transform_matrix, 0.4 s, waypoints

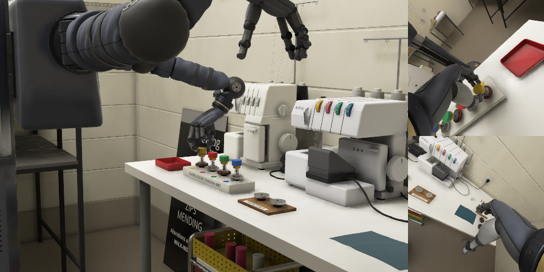R 380 -363 1138, 0 0 -100, 100 0 0, 96, tips 15 -12 123, 21 106 124, 4 106 125, -13 107 122, -28 104 102. L 554 319 835, 0 0 -100, 100 -8 0, 24, tips 15 -27 124, 24 -66 125, 6 -66 125, -10 -40 65, -21 -39 59. Base. Camera -169 -1252 1134, 42 90 -15, 91 -42 1
right matrix: 0.001 1.000 -0.001 0.380 1.000 -0.001 0.000 -0.363 0.000 -0.001 -1.000 1.138; gripper: 0.096; thumb: 0.015 -0.012 0.123; index: 0.021 0.106 0.124; middle: 0.004 0.106 0.125; ring: -0.013 0.107 0.122; little: -0.028 0.104 0.102
left matrix: 0.076 0.997 0.000 0.554 0.997 -0.076 0.003 0.319 0.003 -0.001 -1.000 0.835; gripper: 0.024; thumb: 0.015 -0.027 0.124; index: 0.024 -0.066 0.125; middle: 0.006 -0.066 0.125; ring: -0.010 -0.040 0.065; little: -0.021 -0.039 0.059
base: 0.000 0.000 0.000

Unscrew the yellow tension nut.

right matrix: 0.001 1.000 -0.001 0.380 1.000 -0.001 -0.001 -0.362 -0.001 -0.001 -1.000 1.138
left matrix: -0.168 0.986 -0.001 0.554 0.986 0.168 0.003 0.319 0.003 -0.001 -1.000 0.835; gripper: 0.007; thumb: 0.018 -0.056 0.114; index: 0.022 -0.052 0.121; middle: 0.006 -0.054 0.120; ring: -0.010 -0.040 0.060; little: -0.020 -0.039 0.055
